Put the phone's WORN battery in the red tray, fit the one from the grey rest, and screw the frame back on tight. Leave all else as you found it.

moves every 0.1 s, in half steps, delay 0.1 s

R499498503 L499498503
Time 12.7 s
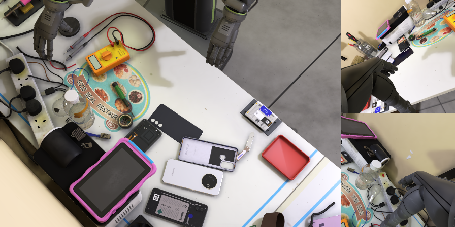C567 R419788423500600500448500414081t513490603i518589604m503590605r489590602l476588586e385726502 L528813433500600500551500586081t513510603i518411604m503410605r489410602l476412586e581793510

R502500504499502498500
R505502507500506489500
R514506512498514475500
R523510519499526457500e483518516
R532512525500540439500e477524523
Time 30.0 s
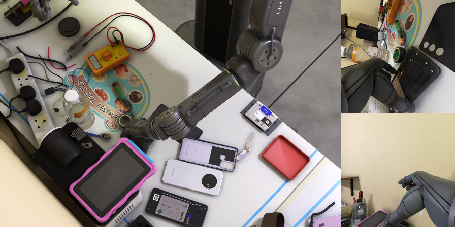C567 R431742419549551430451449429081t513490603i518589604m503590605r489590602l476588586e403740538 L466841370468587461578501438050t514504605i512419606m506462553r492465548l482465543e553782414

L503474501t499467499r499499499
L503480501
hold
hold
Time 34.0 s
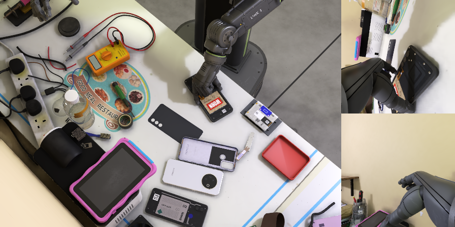C567 R431742419549551430451449429081t513490603i518589604m503590605r489590602l476588586e403740538 L521843409528587459582501558050t512504604i513420606m506462553r491464547l482465542e587789484

hold
Lt502475501i501524501e506500493
L504500498t500492501i500508501
L504498498t500501500i500499500e509500490
Lt500501500i500499500e506500493
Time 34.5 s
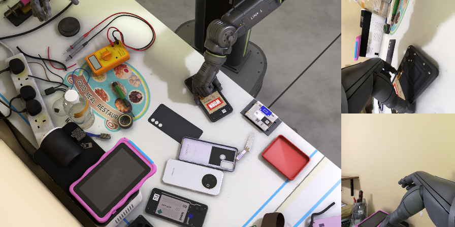C567 R431742419549551430451449429081t513490603i518589604m503590605r489590602l476588586e403740538 L521843409528587459582501558052t512505604i513418606m506462553r491464547l482465542e588789482

Lt500501500i500499500
Lt500501500i500499500
L501496502t500504499i500497499m500500501r500501501l500500501e506500493
L501494502t500504499i500496499m500501505l501502502e510500487
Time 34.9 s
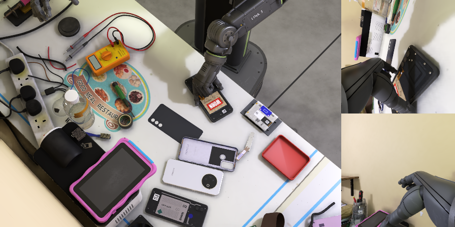C567 R431742419549551430451449429081t513490603i518589604m503590605r489590602l476588586e403740538 L521843409528587459582501558056t512507604i513416605m506462553r491464547l482465542e588789482

L503492501i500496499m500502506r500502505l500501503e515500483
L502490499m499501506r500501503l501502504e514500481
L502484499m499500505r500502503l500501505e512500486
L503478501r500500504e508498492
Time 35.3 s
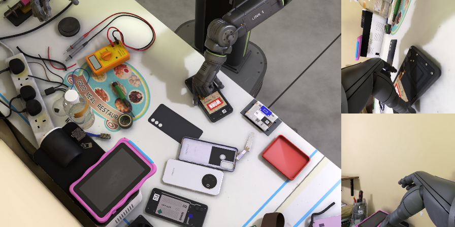C567 R431742419549551430451449429081t513490603i518589604m503590605r489590602l476588586e403740538 L521842409528587459582501557060t512511603i513413604m505464560r491466551l482467546e591789479

L503474501e507498497
L503476501
L503482501r500500502l501500501
Lr500500501
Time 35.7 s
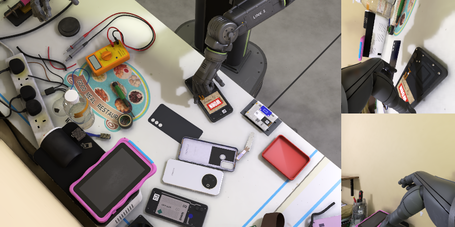C567 R431742419549551430451449429081t513490603i518589604m503590605r489590602l476588586e403740538 L521838409528587459582501557060t512511603i513413604m505464562r491466555l482468549e592788479

hold
hold
hold
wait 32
L459484495509502505500t500492501i500504501e480516467
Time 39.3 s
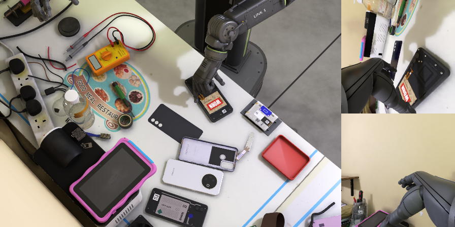C567 R431742419549551430451449429081t513490603i518589604m503590605r489590602l476588586e403740538 L521837409528587459582501557060t512511603i513413604m505464562r491466555l482468550e592788479

L417470489517502510500t500488497i500509497e456532436
L385464485523504514500t500485491i500512491e434540410
L376468485527506517500t500487487i500510488e426536401
L373476486527506517500t500490490i500509489e424526391
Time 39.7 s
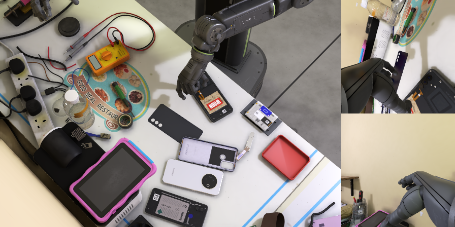C567 R431742419549551430451450429081t513490603i518589604m503590605r489590602l476588586e403740538 L504832408521593468583500556036t513494596i513427597m505464562r491466555l482468550e582794466

L371484487527506519500t501489494i501510494e423514378
L373488486527506519500t501490498i501510498e422502372
L374490484527506519500t501494498i501506498r500500499l500499499e423492374
L383492484527506517500t500501500i500501500r500501500l500499500e424482387
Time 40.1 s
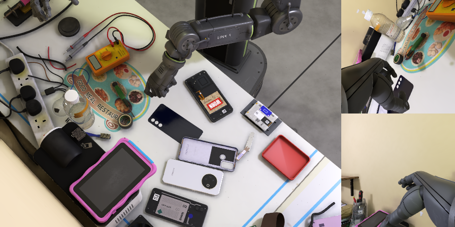C567 R431742419549551430451450429081t513490603i518589604m503590605r489590602l476588586e403740538 L481830406511598483585500553018t514482590i514439591m505464562r492466555l482467550e568796445

L392492485524506516500t500501500i500502500r500500501e428476400
L400492488523504514500t500499501r500500501e431470412
L408492489521504515500t500496499i501506498r500500499e435468423
L438494491t501486496i502514494m500500498r500500498l500500498e454476448
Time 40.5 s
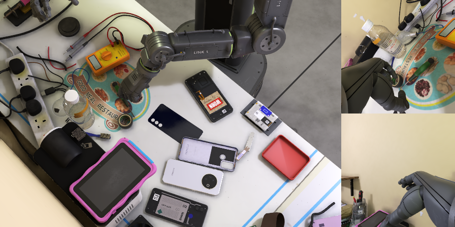C567 R431742419549551430451450429081t513490603i518589604m503590605r489590602l476588586e403740538 L463829404503600496586499551016t514481590i514441591m505464562r492466556l482467550e556791430

L470496495t500499500i500499501m500500501r500499500l500501500
L493498499503500503500t500503501m500500501r500500501
hold
hold
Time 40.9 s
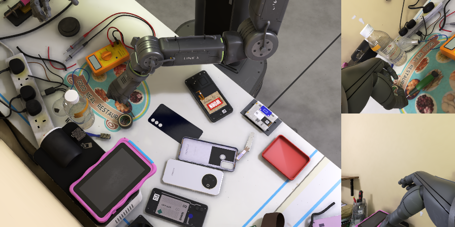C567 R431742419549551430451449429081t513490603i518589604m503590605r489590602l476588586e403740538 L458829403500600500586500550015t514480590i514441592m505464562r492466556l482468550e553790426

hold
L502520499
L501540497
L503554497
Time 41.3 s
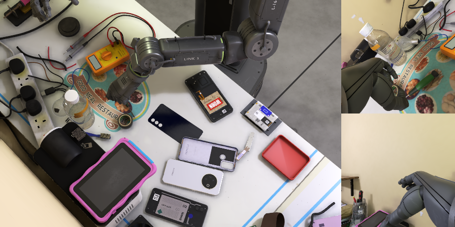C567 R431742419549551430451450429081t513490603i518589604m503590605r489590602l476588586e403740538 L458832403500600500586500550016t514481590i514441592m505464562r492466556l482468550e553790427

L502556495
L503552497
L502544499
L502536499
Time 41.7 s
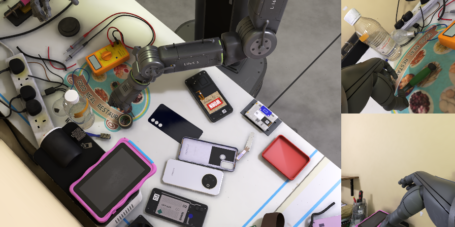C567 R431742419549551430451450429081t513490603i518589604m503590605r489590602l476588586e403740538 L458841402500600500586500550016t514481590i514441592m505464562r492466556l482468550e552790428

L503528501
L503524501500498500500
L503518501
L502514499
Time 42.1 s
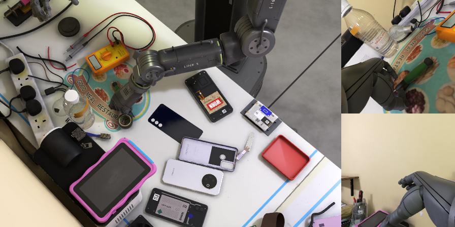C567 R431742419549551430451450429081t513490603i518589604m503590605r489590602l476588586e403740538 L458846402500600500586500551016t514481590i514441592m505464562r492466556l482468550e551791430

L502510499
L503508501
L503508501
Li499499501
